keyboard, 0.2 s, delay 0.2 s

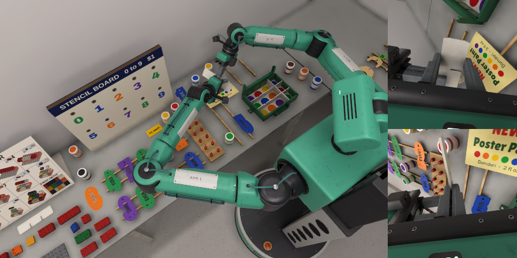R 45 1025 773, -37 82 -44, 52 58 62, 2. L 66 1032 733, 53 57 63, -37 82 -43, 39. Base. Camera 1221, -6 89 45, 100 7 0

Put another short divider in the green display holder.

R> d1 x2 L> a1 r1 z13
